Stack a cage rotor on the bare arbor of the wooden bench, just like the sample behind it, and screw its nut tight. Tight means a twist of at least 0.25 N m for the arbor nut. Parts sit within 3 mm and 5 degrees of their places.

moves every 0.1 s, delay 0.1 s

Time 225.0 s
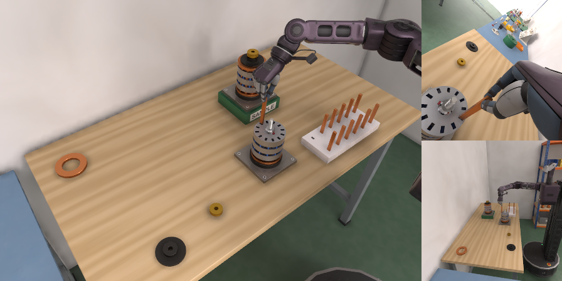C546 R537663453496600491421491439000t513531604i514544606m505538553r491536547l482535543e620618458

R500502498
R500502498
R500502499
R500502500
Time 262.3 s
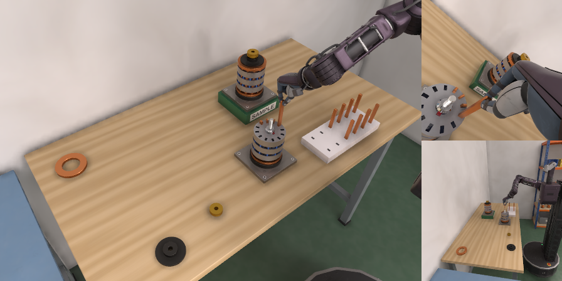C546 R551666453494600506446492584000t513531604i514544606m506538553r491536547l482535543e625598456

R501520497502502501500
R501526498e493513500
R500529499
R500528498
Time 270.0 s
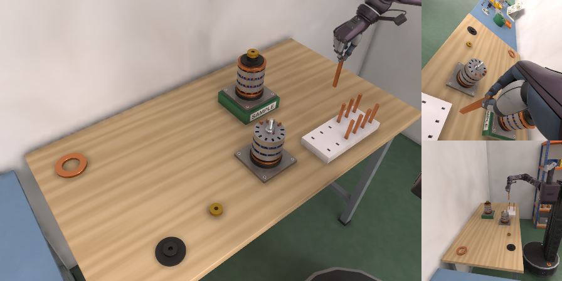C546 R591641471499600500406499465000t512533604i514546605m505538553r492535547l482535543e677601464

R456500475500530502500e473469494
R455500475500530502500
R455499475500530502500
R455500475500530502500
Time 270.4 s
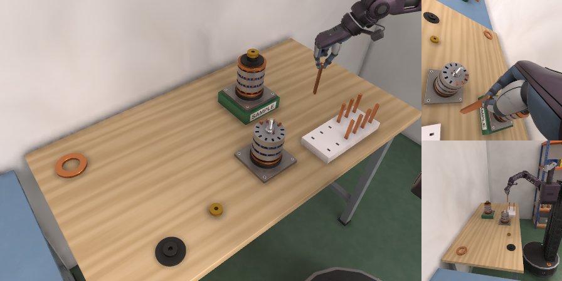C546 R574641462498600500400498505000t512533604i514546605m505538553r492535547l482535543e666590461

R455500475501530502500
R456500475501530501500e442468471
R456499475501530501500e439475467
R455500476501530502500e440489470
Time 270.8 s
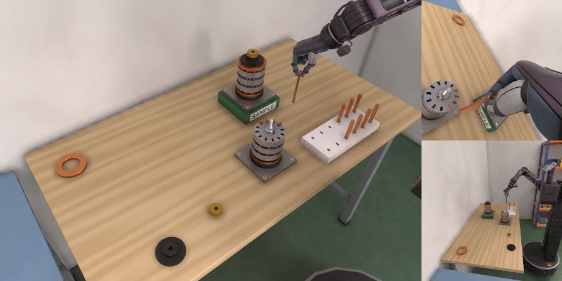C546 R557641452497600501410497544000t512533604i514546605m505538553r492535547l482535543e646576453

R455500476501530502500e442506478
R459504477501527502500e446516482
R464511480501524501500e450522484
R474523485501517501500e460525489
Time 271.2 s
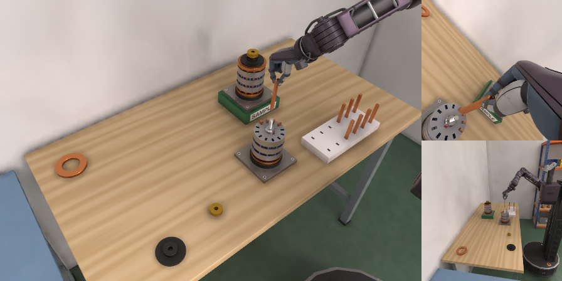C546 R541642443496600503433495574000t512533604i514546605m505538553r492535547l482535543e623576443

R486535491500510501500e473527498
R496541496e484529507
R500536499e491527510
R501526499
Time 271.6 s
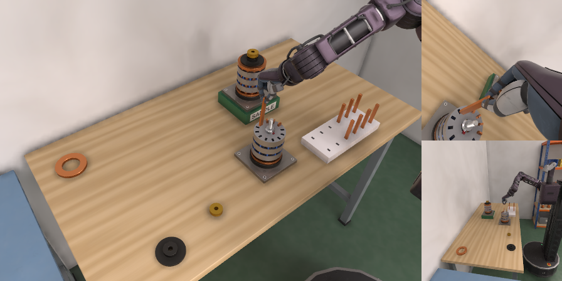C546 R535655440496600504443495582000t512533604i514546605m505538553r492535547l482535543e611586441

R501518499
R501510498501500500500
hold
R500500498
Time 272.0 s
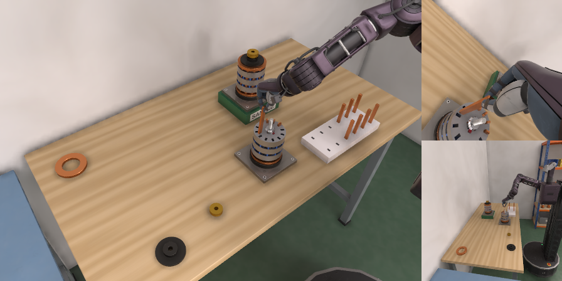C546 R535662440496600504443494582000t512533604i514546605m505538553r492535547l482535543e609592443

hold
Rt503514495r499501499
hold
R501500498
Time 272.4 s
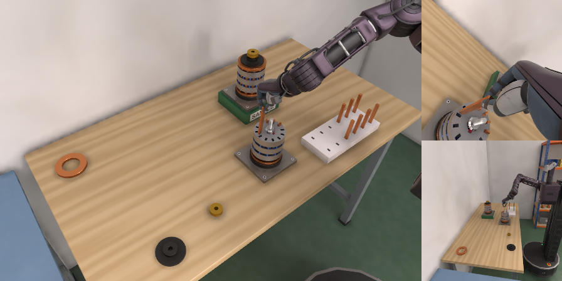C546 R535662440496600505443494582000t513533604i514546605m505538553r491536547l482535543e609592443

R502501497
R502501497
R501502497
R501502498
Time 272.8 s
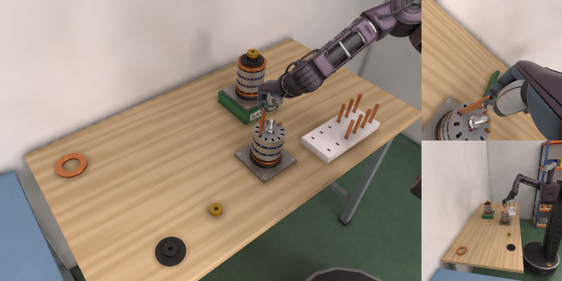C546 R536662440496600505443494582000t513533604i514547605m505538553r491536547l481536543e609592443

R501503498
R500503499
R500503499
R500502499
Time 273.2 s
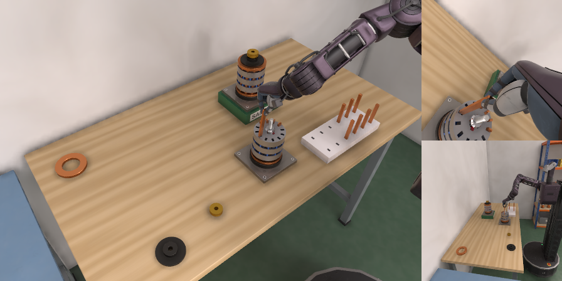C546 R536664440496600505443494582000t513533604i514547605m505538553r491536547l481536543e609593443

R500502498
R500502499500501500500
R500503499499502499500e498507502
hold
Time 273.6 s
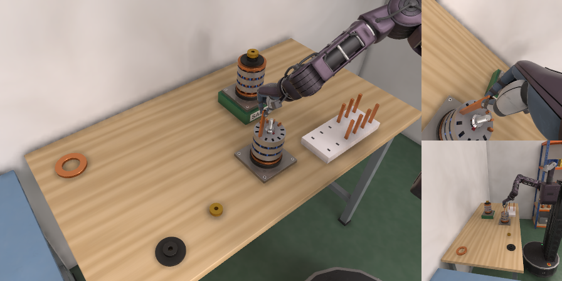C546 R536665440496600504444494582000t513533604i514547605m505538553r491536547l481536543e608594443

R500501499
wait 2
R500499499
R500501499500501500500
R499506499500503499500e497509501
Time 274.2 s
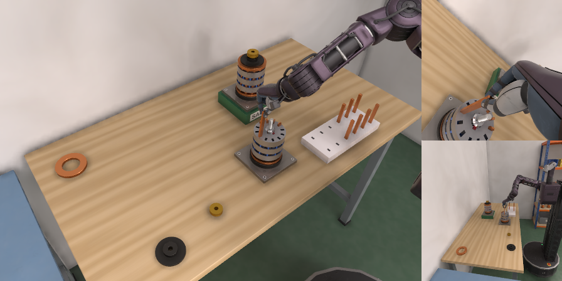C546 R536665440497600504444495583000t513533604i514547605m505538553r491536547l481536543e608596443

R499513499499504499500e495518503
R498520500499504499500e495525505
R499525500500503499500e496530506
R500529500e497536507
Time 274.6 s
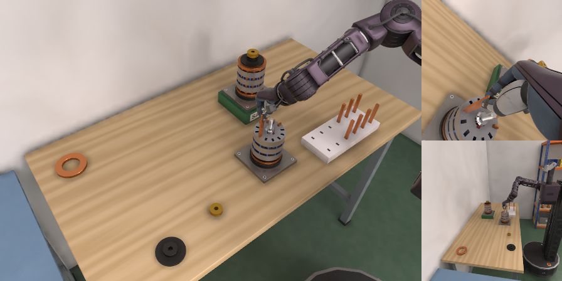C546 R535670440498600503448497585000t513533604i514547605m505538553r491536547l481536543e607601444

R500530499e499533506
R500528499e500527504
R500523499e500520502
R500517499e501517502
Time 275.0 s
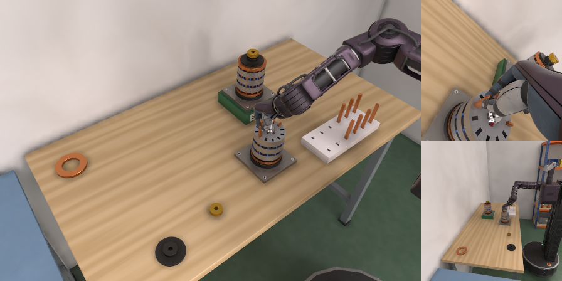C546 R535681440499600503449497586000t513533604i514546605m505538553r491536547l481536543e605614446

R500509499
hold
hold
Rt503510496i502491496
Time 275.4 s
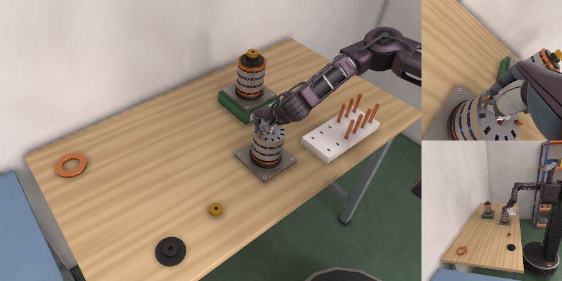C546 R535685440499600503449497586000t513533604i514546605m505538553r491536547l481535543e605618446

R500500499t501504499i501497499
R500499499t500499500i500501500
R500496499t500497500i499503500
R500488499t500495500i499505500e502486500
R502479500500499501500t500492500i499507500m500498503r500499503l500499503e504477501
R509471501500495500500t500494500i499505500m500498504l501498504e513470507
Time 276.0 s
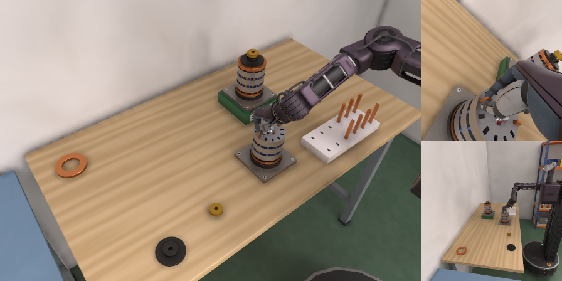C546 R535684440499600503449497586001t513530605i513549605m505538553r491536547l481535543e605617446

R519468504500489500500t500497500m500499506r500498506l501497504e525471516
R533471509499481500500r500499503l501499504e543473527
R545476513499473500500e560480534
R553482515499469499500m500500502r500500502l500500502e573489536
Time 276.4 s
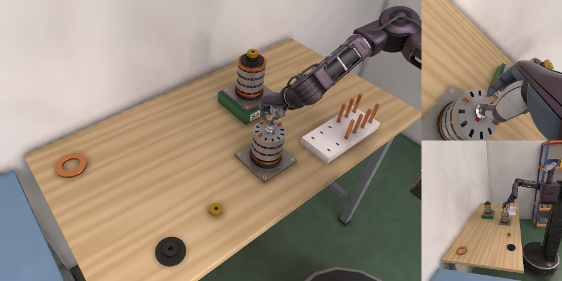C546 R541673442498600503438497578009t513524605i513555605m505536558r491534552l482533547e614606452

R555487515500467499500m500500502e577495530
R554493514500467499500l500500501e577497522
R554498514499466499500m500500502r500500502e575497513
R554500514499466498500
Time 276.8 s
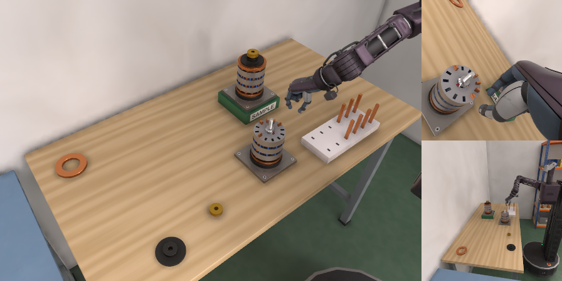C546 R562667448498600502411497545009t513524605i513555605m505536561r491534554l482533549e643602464

R555500515499466499500m500501501
R553501514500467499500
R551503514500468500500e559516494
R548512513500470500500e550534495
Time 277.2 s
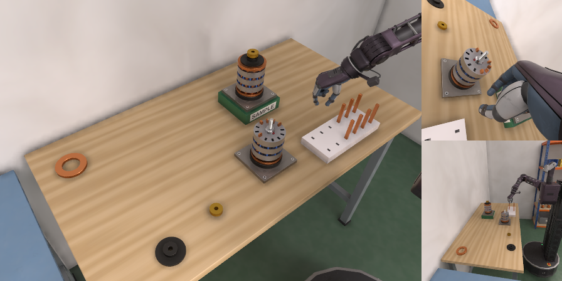C546 R584667454499600501400499502009t513524605i513555605m506536562r491534555l482533550e669601465

R546522512499471499500
R543532512499473499500
R539537511500475499500
R535539509500478499500
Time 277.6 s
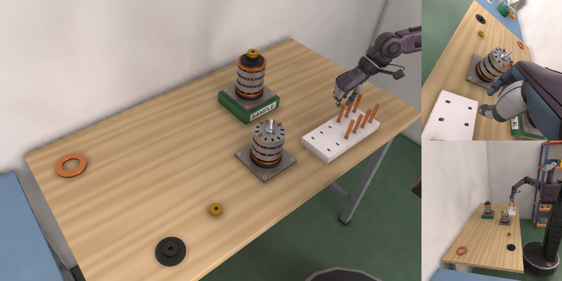C546 R602675460499600500407499464009t513524605i513555605m506537562r491534555l482533550e686614463

R531538508500481499500
R520533505500487500500
R509528502501493500500
R502521500
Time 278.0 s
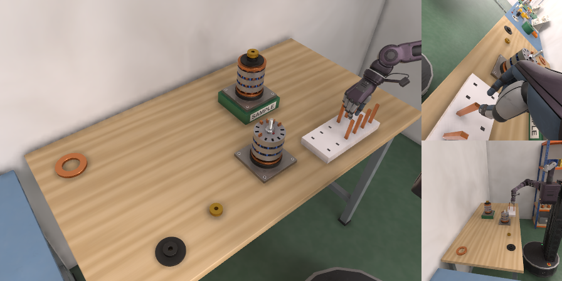C546 R614689463499600499419499442009t513524605i513555605m506537562r491534555l482533550e690622462

R500515499
R499507499e498501501
Re498498501
R499500499
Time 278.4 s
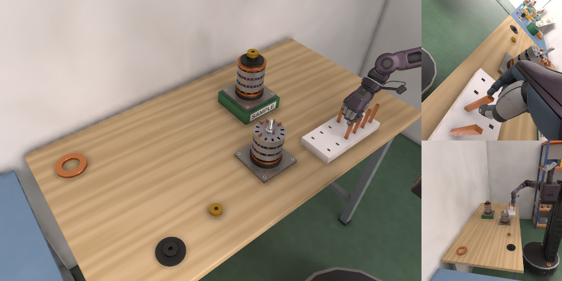C546 R614696464499600500420499440009t513524605i513555605m506537562r491534555l482533550e689625462

hold
R500500499
Rt500505500i500496500
hold
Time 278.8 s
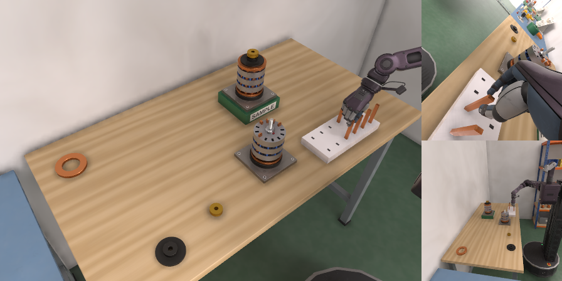C546 R614696464499600500420499440009t513524605i513555605m506537562r491534555l482533550e688624462

Rt500505500i500496500
Rt500505500i501496500
Rt500505500i501496500
Rt500505500i501496500
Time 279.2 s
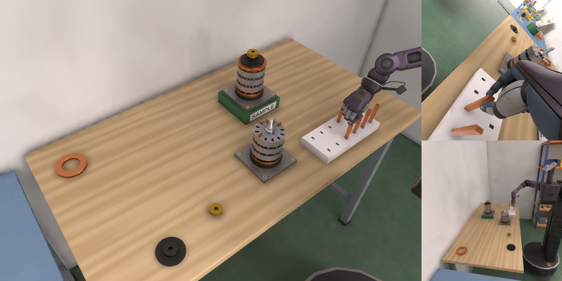C546 R614696464499600500420499440001t513530605i513550605m506537562r491534555l482533550e688624462

Rt500505500i500496500
Rt500505498i500496498
Rt501510496i501491496m500500498r500500498l501500498
Rt502514494i503486494m500500497
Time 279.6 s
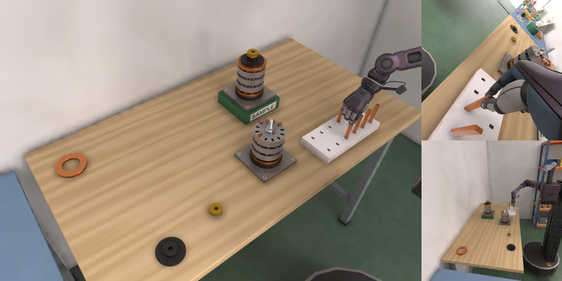C546 R614696464499600500420499440000t513533605i513548606m506537562r491534555l482533550e688624462

Rr500500497
Rm500500497l500500498
Rr500500498
Rm500500497r500500498l500500498
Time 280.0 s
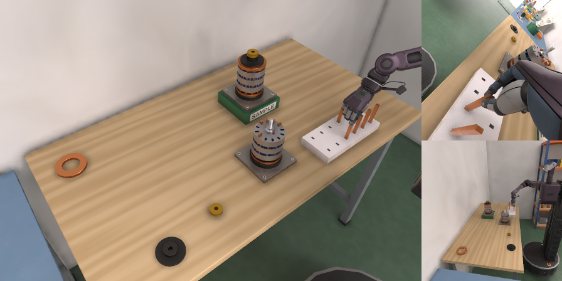C546 R614696464499600500420499440000t513534604i515547605m506537558r491534552l482533547e688624462

hold
Rm500500497r500500498l501501498
R499494499
R499487499m500500498r500501498l500501498
R499476499
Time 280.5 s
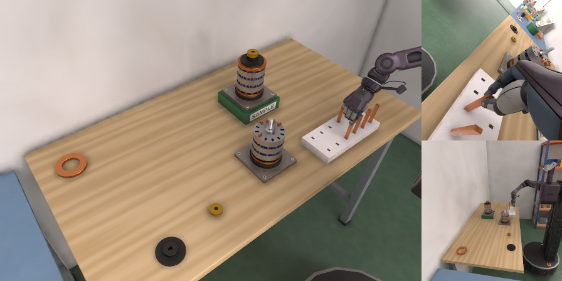C546 R614695464499600500420499440000t513534604i516547605m506537554r492534550l482534545e688624462

R500466498
R498455498500501500500t502513495m500501499r500501499l500501499
R497448498e507482496
R493445497500502499500e504478497
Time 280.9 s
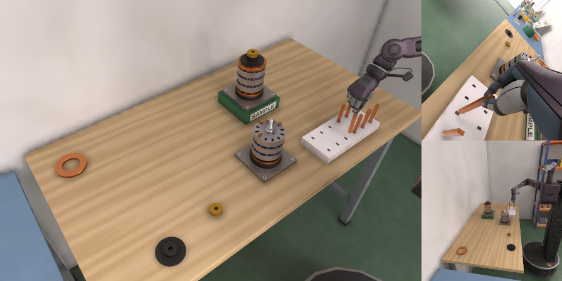C546 R614681463499600500420499440000t513534604i516547605m506537553r492535548l482535543e691620461

R490444496500504499500
R488443495499505500500t503513495r500501499
R487444495499505500500
R485447494499505500500
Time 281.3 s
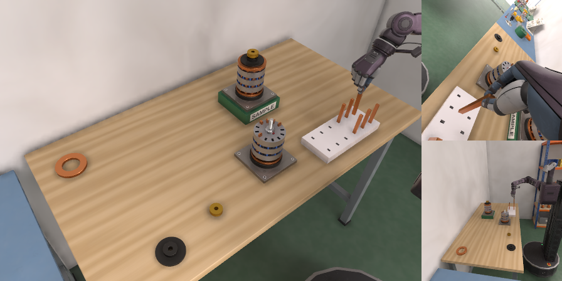C546 R610659462499600500417499445000t513534604i516547605m506538553r492536547l482535543e692612460

R481452492500507500500e489478501
R471464489500512501500e484477502
R459479485500517501500e476477504
R450492482500520501500e468479506
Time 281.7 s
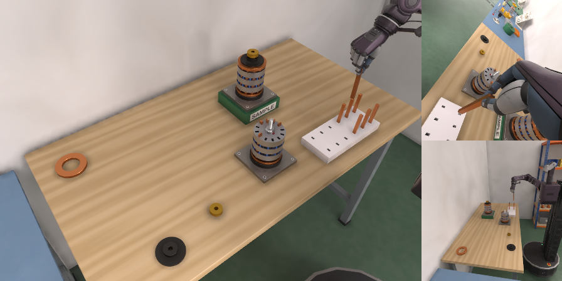C546 R602642459499600500410499456000t513534604i516547605m506538553r492536547l482535543e688604461

R446497481500522501500e462475504
R444500480500523502500
R443500479500524502500
R443500479500523502500t504513495
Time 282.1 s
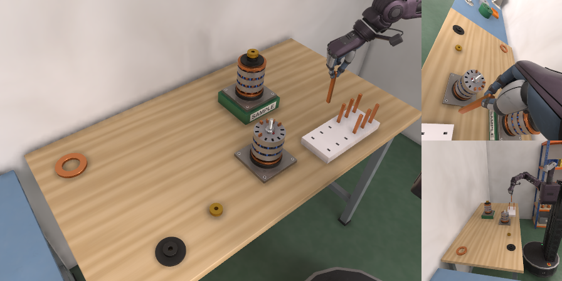C546 R581641452498600500401498484000t513534604i516547605m506538553r492536547l482535543e673594462

R444500480500523502500e442468486
R444501480500523502500e439470480
R445502480500523502500
R449510481501521502500
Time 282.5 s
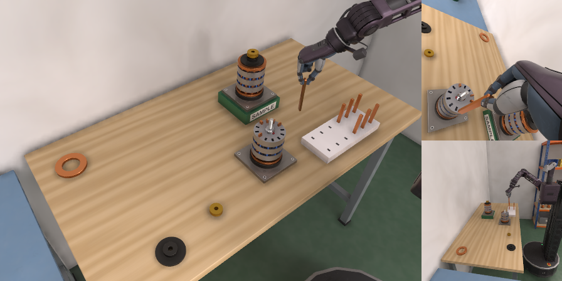C546 R559642444497600500401497515000t514534604i516547605m506538553r492536547l482535543e650582457

R455519484501519502500
R464531487501515501500e453517491
R473539490500512501500e462532501
R483538494500507501500e475537508
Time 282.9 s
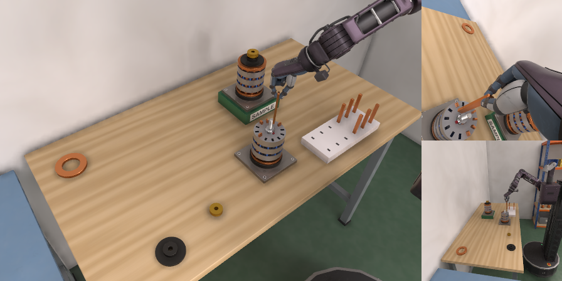C546 R543650438496600501407496537000t514534604i516547605m506538553r492536547l482535543e628581450

R491531497500504501500e484530507
R497521498501502501500
R499514497
R500507498
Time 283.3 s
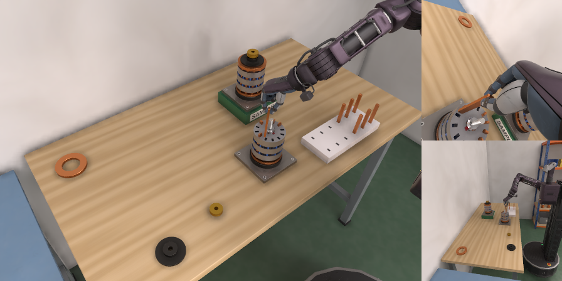C546 R539661437495600502410495543000t514534604i516547605m506538553r492536547l482535543e621593452

hold
hold
hold
hold
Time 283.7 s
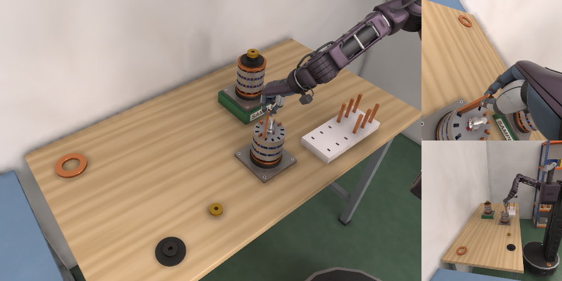C546 R539663437495600502410494543000t514534604i516547605m506538553r492536547l482535543e620594452

R502500499
R503500500
R503501500
R502501500
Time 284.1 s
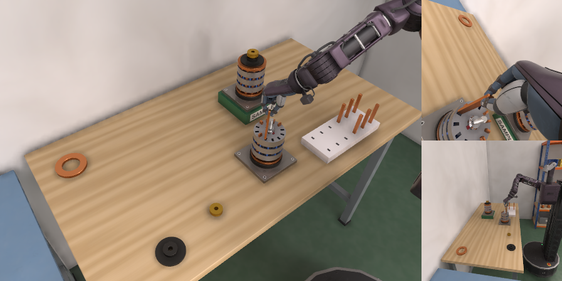C546 R540663438495600502410494543000t514534604i516547605m506538553r492536547l482535543e621594452

R501502500
R501503499
R500503499
R500503499
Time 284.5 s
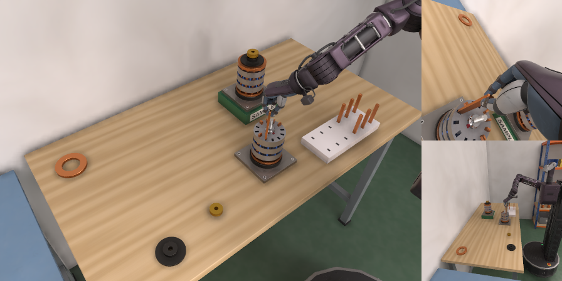C546 R540664438495600502410494543000t514534604i516547605m506538553r492536547l482535543e621595453

R500502499
R500502498
R500502498500502500500
R500503498500505499500
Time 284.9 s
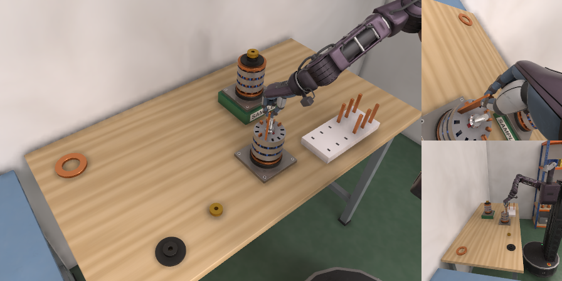C546 R540665438495600502410494543000t514534604i516547605m506538553r492536547l482535543e621595453

R499503498
R499501498
hold
hold
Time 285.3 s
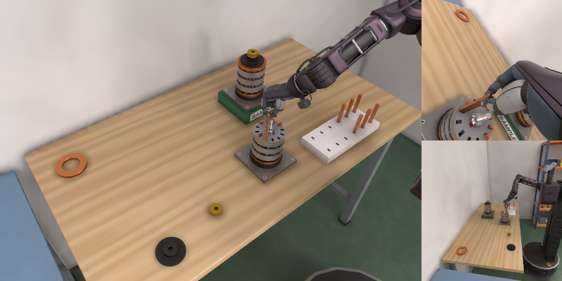C546 R540666438496600502412495547000t515534604i516547605m506538553r492536547l482535543e619596453

R500503498501504500500
R499508498501508499500
R499516498501509499500
R499521499501508499500e490522501
R500526498501505500500
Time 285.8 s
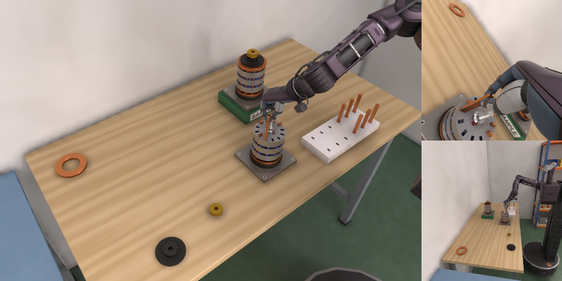C546 R540669438497600503416495554000t514534604i516547605m506538553r492536547l482535543e617598452

R500528499t504513495i500486494
R500528499
R500526500e497525503
R500521500i502488495e500523504
